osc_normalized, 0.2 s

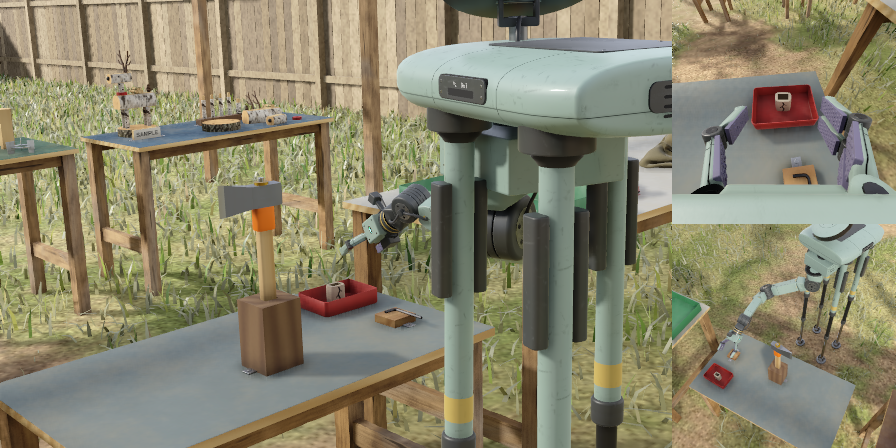R 955 -80 177, 81 15 -57, 18 -98 0, 89. Base. Camera -1097 818 784, 90 -37 -24, -39 -92 -4

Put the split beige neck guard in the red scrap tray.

[-0.038, -0.005, 0.028, -0.007, 0.011, -0.007, -0.48, 0.000, 0.000, 0.000]
